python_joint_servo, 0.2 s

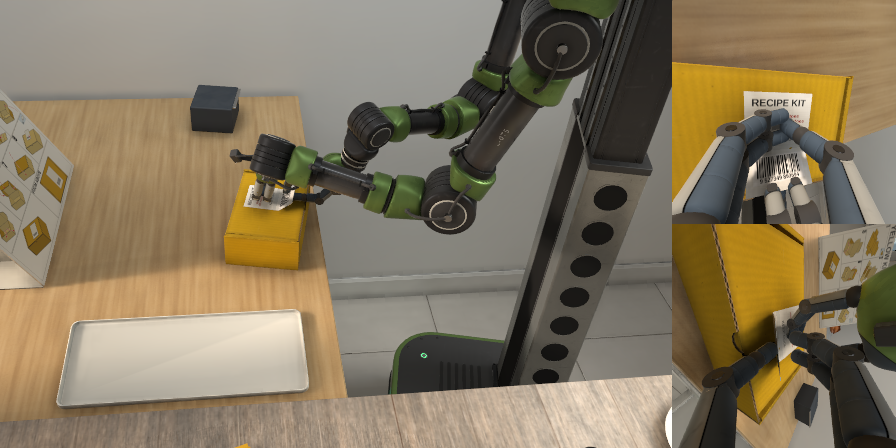R joints -43 2 103 -12 -91 37, 520 63 109, 85 8 -52, 52 5 86, 13, tips 0 -16 145, 12 14 147, -12 14 147. L joints -4 13 90 55 -85 94, 588 62 94, 21 -28 -94, -1 -96 28, 0, tips 0 4 144, 12 -3 145, -12 0 143. Torso joints 721. Base. Camera 325 1341 1096, 6 -77 -64, -99 -12 5
right.servo_j([-0.757, 0.040, 1.803, -0.202, -1.582, 0.640])
right.gripper.move(0.013)
right.move_thumb(0.000, -0.016, 0.145)
right.move_index(0.012, 0.014, 0.147)
right.move_middle(-0.012, 0.014, 0.147)
left.servo_j([-0.063, 0.221, 1.570, 0.965, -1.485, 1.639])
left.gripper.move(0.000)
left.move_thumb(0.000, 0.004, 0.144)
left.move_index(0.012, -0.003, 0.145)
left.move_middle(-0.012, 0.000, 0.143)
torso.move(0.721)
base.move(0.000, 0.000, 0.000)

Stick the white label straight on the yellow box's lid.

right.servo_j([-0.760, 0.038, 1.806, -0.202, -1.583, 0.642])
right.gripper.move(0.012)
left.servo_j([-0.066, 0.217, 1.555, 0.959, -1.480, 1.631])
left.move_thumb(0.000, -0.004, 0.141)
left.move_index(0.012, 0.000, 0.143)
left.move_middle(-0.012, 0.001, 0.144)
